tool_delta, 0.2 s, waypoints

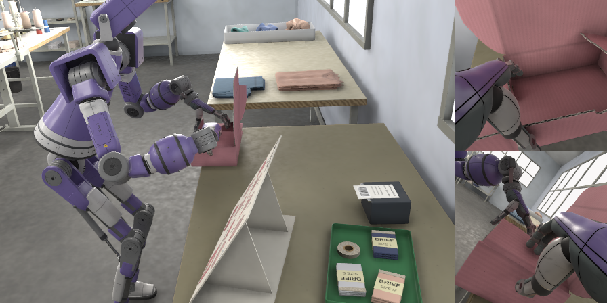R -96 690 1528, 7 83 55, 10 -55 83, 54, tips 15 14 124, 24 85 126, 6 80 125, -10 41 66. L -123 725 1743, -1 89 -46, -100 -1 0, 96, tips 1 2 123, 21 -129 107, 7 -136 104, -13 -134 102. Base. Camera 1579, -2 43 90, 100 5 0

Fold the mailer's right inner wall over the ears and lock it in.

R500499508520500500499i499496500m500501500r501500500 L496501509495501497500t499497501i501500500m491506504r504506504 B500500500
